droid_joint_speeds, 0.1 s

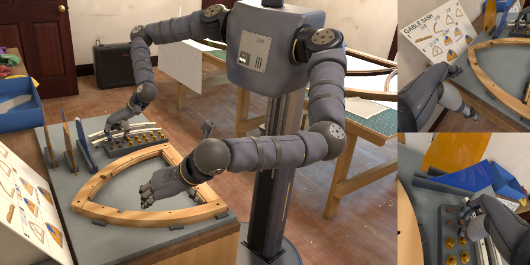R joints 58 62 -96 118 21 -82 116, 455 -331 63, 4 -3 -100, 73 -68 5, 22, tips 14 29 124, 24 65 125, 6 65 125, -10 40 66, -21 39 60. L joints 58 35 -47 65 92 -78 -25, 611 198 194, -30 -22 -93, -66 75 4, 96, tips 15 12 123, 21 -106 124, 4 -106 125, -13 -107 122, -28 -104 102. Torso joints 830. Base. Camera 1055 768 761, -60 -65 -47, -75 66 3

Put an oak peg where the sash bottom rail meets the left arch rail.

[0.00, -0.01, 0.00, -0.03, 0.01, 0.02, -0.01, 0.86, 0.000, 0.000, 0.000, 0.000, 0.000, 0.000, 0.000, -0.015, 0.001, 0.000, 0.000, 0.000, 0.000, 0.000, 0.000, 0.01, -0.02, -0.01, -0.03, -0.01, 0.00, 0.00, 0.00, 0.000, 0.000, 0.000, 0.000, 0.000, 0.000, 0.000, 0.000, 0.000, 0.000, 0.000, 0.000, 0.000, 0.000, 0.000, 0.000, 0.000, 0.000, 0.00]
